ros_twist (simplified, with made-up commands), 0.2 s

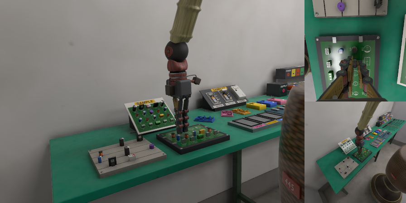R 398 -362 851, -1 0 -100, 51 -86 0, 9. Base. Camera 438 401 1111, 8 -98 -20, -100 -6 -7

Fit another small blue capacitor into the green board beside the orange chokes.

twist: {linear: {x: -0.003, y: -0.002, z: -0.009}, angular: {x: 0.00, y: 0.00, z: 0.00}}
gripper: {position: 0.007}
cmd_vel: {linear: {x: 0.000, y: 0.000}, angular: {z: 0.00}}
